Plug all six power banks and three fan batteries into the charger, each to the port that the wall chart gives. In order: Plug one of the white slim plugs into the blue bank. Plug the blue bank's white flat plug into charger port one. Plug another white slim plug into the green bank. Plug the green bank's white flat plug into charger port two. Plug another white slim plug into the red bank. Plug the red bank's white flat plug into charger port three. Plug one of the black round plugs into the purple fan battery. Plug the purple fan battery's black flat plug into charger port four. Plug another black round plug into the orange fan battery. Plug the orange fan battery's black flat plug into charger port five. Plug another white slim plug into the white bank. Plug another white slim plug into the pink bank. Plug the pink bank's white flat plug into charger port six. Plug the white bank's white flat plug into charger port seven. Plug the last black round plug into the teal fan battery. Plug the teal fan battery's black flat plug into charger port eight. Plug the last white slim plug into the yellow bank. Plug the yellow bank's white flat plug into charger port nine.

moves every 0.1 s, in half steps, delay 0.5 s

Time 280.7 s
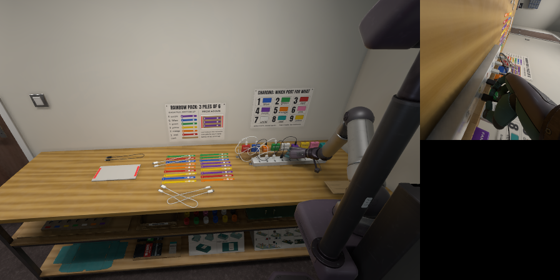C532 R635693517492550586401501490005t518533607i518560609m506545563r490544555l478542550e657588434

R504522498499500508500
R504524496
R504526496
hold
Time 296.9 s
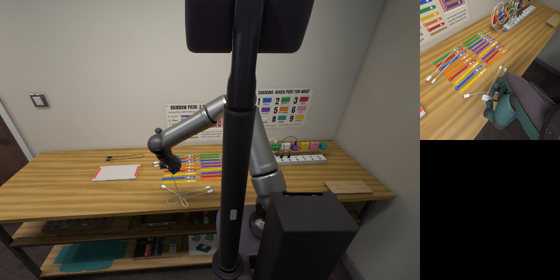C532 R451651431450584524584539537002t517535606i519558608m507545562r490543556l478542551e529554399

R478360506501560534500
R480356501502556532500
R486354501504550530500
R496354502506546528500
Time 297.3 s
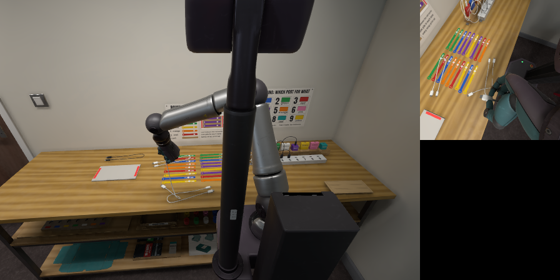C532 R450633431447577536583556502002t517535606i519558608m507545562r490543556l478542551e535549394

R508358503506544530500
R523380508508542531500
R537408513509538535500
R552438520513532535500
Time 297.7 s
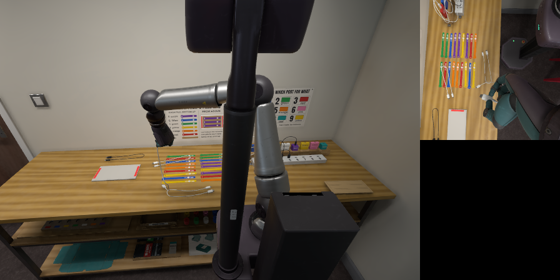C532 R447611433448567553567571476002t518535606i519558608m507545562r490543556l478542551e537546388

R558460524515528535500
R564474525518526533500
R564480527520524531500
R566484527522522528500
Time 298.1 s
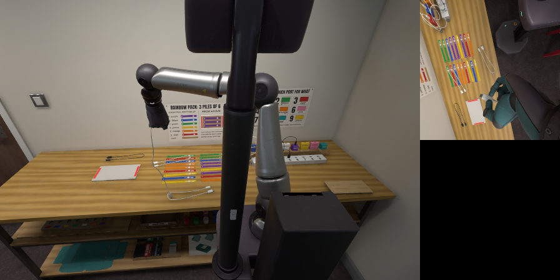C532 R447588435453557567547581464002t518535606i519558608m507545562r490543556l478542551e539543382

R566486527524522524500
R568488525526526520500
R572488523525530514500
R577488516523538510500
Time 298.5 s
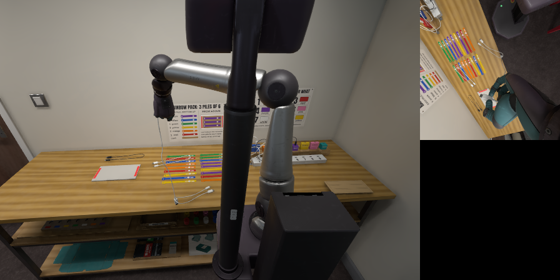C532 R455580439456543579524590464002t518535606i519558608m507545562r490543556l478542551e548538371

R583488512519548507500
R588490504512558503500
R592492499508564501500
R596492497504570500500
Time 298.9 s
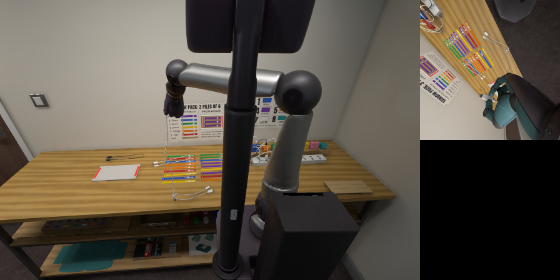C532 R465577444462526589507596474002t518535606i519558608m507545562r490543556l478542551e553536356

R596492495502574500500
R596492495502576500500
R596494497502576500500
R598494497500576500500
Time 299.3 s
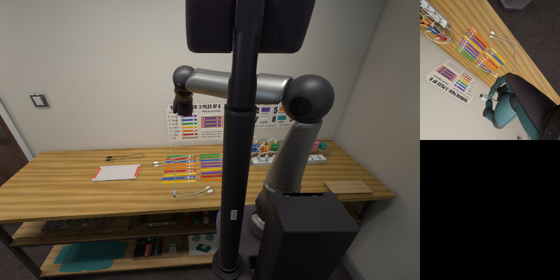C532 R478575447483515597498599484002t518535606i519558608m507545562r490543556l478542551e554537347

R598494497500576502500
R598494499500576502500
R596494499500574500500
R586494500500566500500
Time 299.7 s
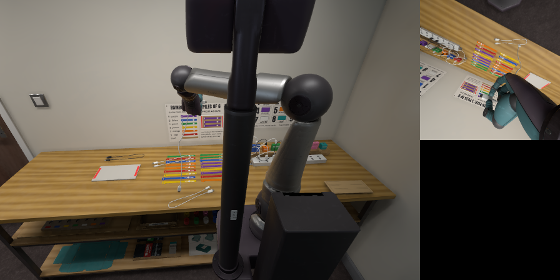C532 R495574446521514597492599488002t518535606i519558608m507545562r490543556l478542551e554536350

R570494499500554500500
R546496499500534500500
R526498498
hold
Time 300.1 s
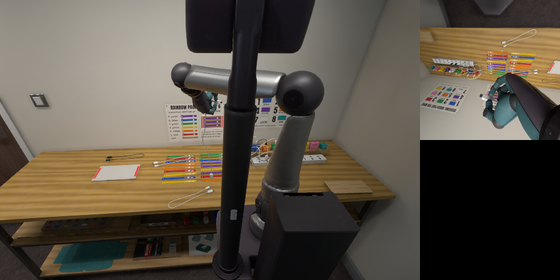C532 R511573445558514580487599492002t518535606i519558608m507545562r490543556l478542551e553536357

hold
R504498498502502500500
hold
hold
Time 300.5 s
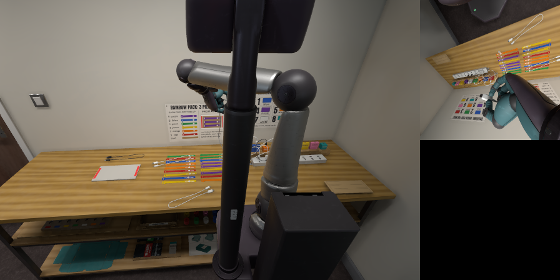C532 R524572445580514558485599496002t518535606i519558608m507545562r490543556l478542551e553537363

R504500498500500500500
hold
hold
hold
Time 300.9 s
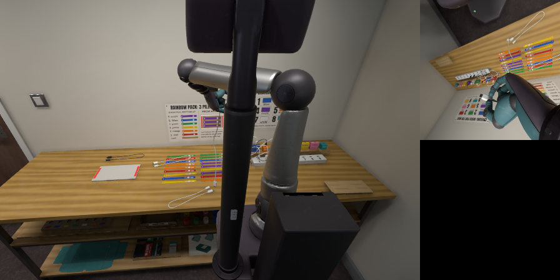C532 R525572445582514556486599497002t518535606i519558608m507545562r490543556l478542551e553537364

hold
hold
hold
hold
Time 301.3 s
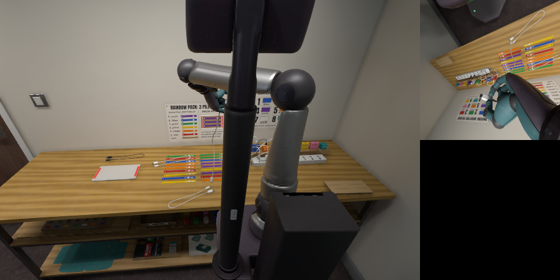C532 R525572445582513555486599497002t518535606i519558608m507545562r490543556l478542551e553537364

hold
hold
hold
hold
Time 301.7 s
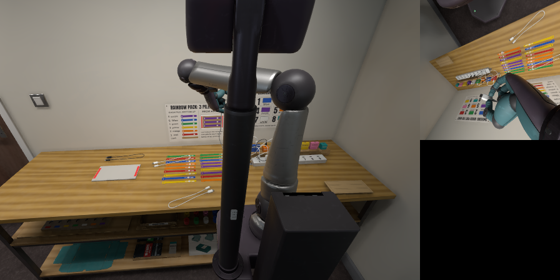C532 R525572445582513555486599497002t518535606i519558608m507545562r490543556l478542551e553537364

Rt503517491i504482486
hold
hold
hold
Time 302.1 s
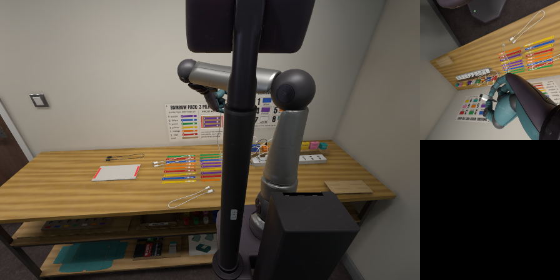C532 R525572445582513555486599497002t518535606i519558608m507545562r490543556l478542551e553537364

hold
hold
hold
B500497500
